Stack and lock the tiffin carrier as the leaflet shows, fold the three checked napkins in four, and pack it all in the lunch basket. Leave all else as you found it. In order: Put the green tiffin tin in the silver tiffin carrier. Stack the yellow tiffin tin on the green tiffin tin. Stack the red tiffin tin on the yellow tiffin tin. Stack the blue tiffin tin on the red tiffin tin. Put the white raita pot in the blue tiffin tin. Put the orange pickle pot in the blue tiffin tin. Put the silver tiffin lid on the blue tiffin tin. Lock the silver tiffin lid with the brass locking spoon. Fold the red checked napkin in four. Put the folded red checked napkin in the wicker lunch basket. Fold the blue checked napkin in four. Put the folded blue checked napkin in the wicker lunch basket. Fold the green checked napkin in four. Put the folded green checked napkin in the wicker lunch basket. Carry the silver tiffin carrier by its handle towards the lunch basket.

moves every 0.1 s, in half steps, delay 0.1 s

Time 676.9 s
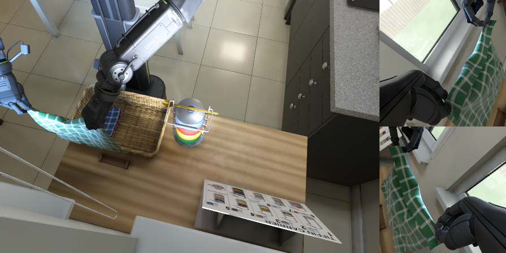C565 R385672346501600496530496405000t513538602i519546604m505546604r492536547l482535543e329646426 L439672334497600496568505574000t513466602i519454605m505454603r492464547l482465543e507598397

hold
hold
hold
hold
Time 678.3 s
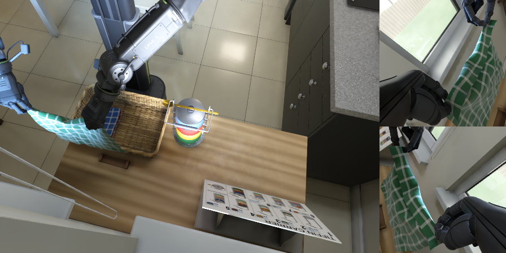C565 R384672346501600496530496405000t513538602i519546604m505546604r492536547l482535543e328646426 L439672334497600496568505574000t513466602i519454605m505454603r492464547l482465543e507598397

B500511500
L503498503 B500516500
B500522500
B500527500
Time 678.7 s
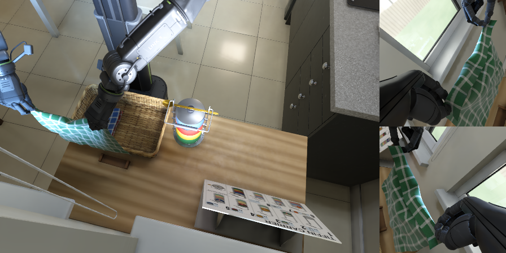C565 R388672345502600496530496405000t513538602i519546604m505546604r492536547l482535543e333646425 L443672333497600496568505574000t513466602i519454605m505454603r492464547l482465543e512598396

B500531500
B500535500
B500539500
B500543500
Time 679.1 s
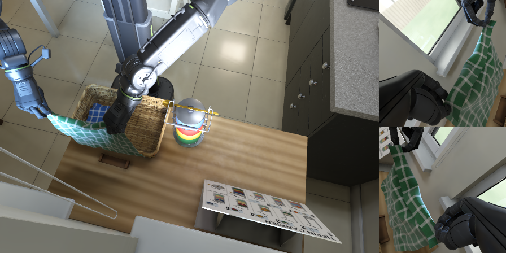C565 R401672342501600496530496405000t513538602i519546604m505546604r492536547l482535543e346646422 L456672330497600496568505574000t513466602i519454605m505454603r492464547l482465543e525598393

B500547500
B500551500
B499554500
B499556500
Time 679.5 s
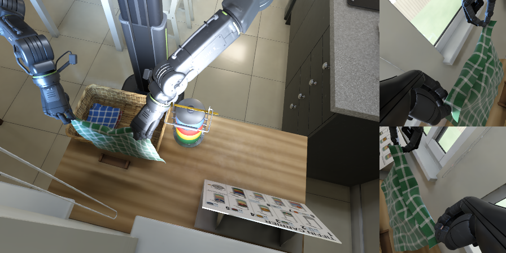C565 R421672338501600496530496405000t513538602i519546604m505546604r492536547l482535543e365646418 L476672326497600496568505574000t513466602i519454605m505454603r492464547l482465543e545598389

B500558499
B500561499
B500562500
B500563500
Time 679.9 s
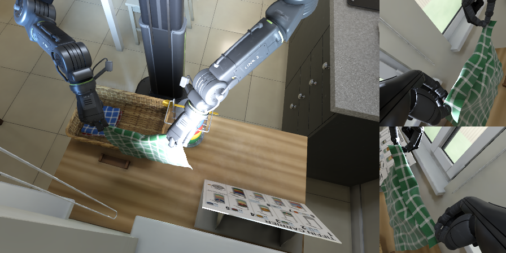C565 R446672333501600496530496405000t513538602i519546604m505546604r492536547l482535543e390646413 L500672320497600496568505573000t513466602i519454605m505454603r492464547l482465543e569598383

B500564500
B500565500
B500565500
B500564500
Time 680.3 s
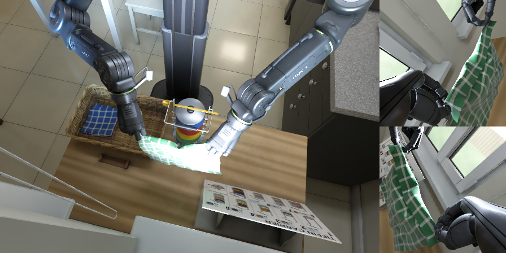C565 R473672326501600496530496405000t513538602i519546604m505546604r492536547l482535543e418646406 L528672314497600496568505573000t513466602i519454605m505454603r492464547l482465543e597598377

B500563500
B500562500
B499560500
B499558500
